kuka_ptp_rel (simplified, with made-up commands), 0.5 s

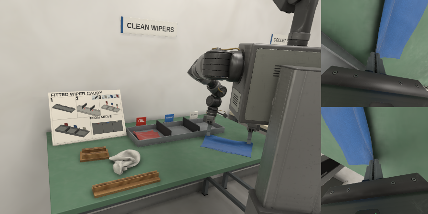R joints 81 4 -118 77 -60 10 91, 470 -55 40, -22 6 -97, 93 -27 -23, 2. L joints 82 8 -122 63 -67 16 41, 536 177 41, -23 7 -97, -93 27 24, 3. Torso joints 846. Base. Camera -783 403 583, 96 7 -28, 9 -99 6

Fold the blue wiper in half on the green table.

R: PTP_REL {A1 -1.43, A2 -1.50, A3 -1.41, A4 -6.80, A5 0.33, A6 3.93, A7 -4.25}
R: GRIP(22.4)
L: PTP_REL {A1 -2.01, A2 -4.25, A3 -2.90, A4 -9.50, A5 0.04, A6 4.49, A7 -4.12}
L: GRIP(22.0)
